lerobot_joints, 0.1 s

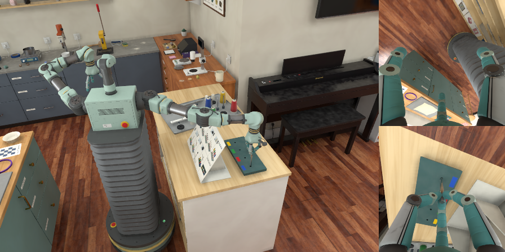R joints 98 126 -92 34 -130 107 -36, -185 -809 145, 0 0 -100, 0 100 0, 3, tips 0 -9 145, 8 5 146, -9 5 146. L joints 116 45 -87 113 -109 127 -64, 403 205 378, 0 0 -100, 0 -100 0, 142, tips 0 82 147, 71 -41 147, -71 -41 147. Torso joints 444. Base. Camera -1429 -429 1232, 82 -1 -57, -5 -100 -5
{"right_j1.pos": 97.5, "right_j2.pos": 125.9, "right_j3.pos": -92.4, "right_j4.pos": 33.9, "right_j5.pos": -129.5, "right_j6.pos": 107.1, "right_j7.pos": -35.9, "right_grip.pos": 2, "right_thumb_x.pos": 0.0, "right_thumb_y.pos": -9.0, "right_thumb_z.pos": 145.3, "right_index_x.pos": 8.4, "right_index_y.pos": 4.8, "right_index_z.pos": 145.9, "right_middle_x.pos": -8.8, "right_middle_y.pos": 5.1, "right_middle_z.pos": 146.0, "left_j1.pos": 116.4, "left_j2.pos": 44.9, "left_j3.pos": -87.2, "left_j4.pos": 113.1, "left_j5.pos": -109.2, "left_j6.pos": 127.4, "left_j7.pos": -64.0, "left_grip.pos": 100, "left_thumb_x.pos": 0.0, "left_thumb_y.pos": 82.0, "left_thumb_z.pos": 146.6, "left_index_x.pos": 71.1, "left_index_y.pos": -41.0, "left_index_z.pos": 146.5, "left_middle_x.pos": -71.1, "left_middle_y.pos": -41.1, "left_middle_z.pos": 146.5, "t1.pos": 444.1, "forward.pos": 0.0, "left.pos": 0.0, "turn_left.pos": 0.0}

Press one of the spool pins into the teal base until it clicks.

{"right_j1.pos": 97.7, "right_j2.pos": 126.1, "right_j3.pos": -92.5, "right_j4.pos": 34.3, "right_j5.pos": -129.6, "right_j6.pos": 107.0, "right_j7.pos": -35.7, "right_grip.pos": 14, "right_thumb_x.pos": 0.0, "right_thumb_y.pos": 11.0, "right_thumb_z.pos": 132.3, "right_index_x.pos": -19.4, "right_index_y.pos": -9.4, "right_index_z.pos": 123.9, "right_middle_x.pos": 19.0, "right_middle_y.pos": -11.0, "right_middle_z.pos": 122.5, "left_j1.pos": 116.4, "left_j2.pos": 44.9, "left_j3.pos": -87.2, "left_j4.pos": 113.1, "left_j5.pos": -109.2, "left_j6.pos": 127.4, "left_j7.pos": -64.0, "left_grip.pos": 100, "left_thumb_x.pos": 0.0, "left_thumb_y.pos": 82.0, "left_thumb_z.pos": 146.6, "left_index_x.pos": 71.1, "left_index_y.pos": -41.0, "left_index_z.pos": 146.5, "left_middle_x.pos": -71.1, "left_middle_y.pos": -41.1, "left_middle_z.pos": 146.5, "t1.pos": 444.1, "forward.pos": 0.0, "left.pos": 0.0, "turn_left.pos": 0.0}
